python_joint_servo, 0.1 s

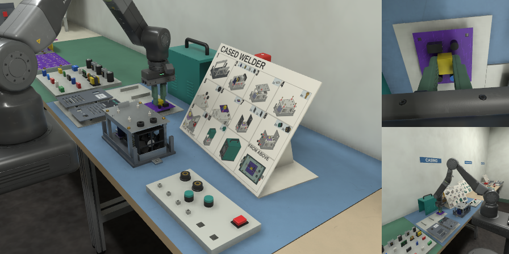R joints -23 56 86 0 38 -67, 555 142 836, -1 0 -100, -100 0 1, 19. Torso joints 511. Base. Camera -54 -946 1339, 51 74 -44, 82 -57 0
arm.servo_j([-0.405, 0.975, 1.501, 0.002, 0.670, -1.171])
arm.gripper.move(0.019)
torso.move(0.511)
base.move(0.000, 0.000, 0.000)

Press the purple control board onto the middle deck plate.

arm.gripper.move(0.000)
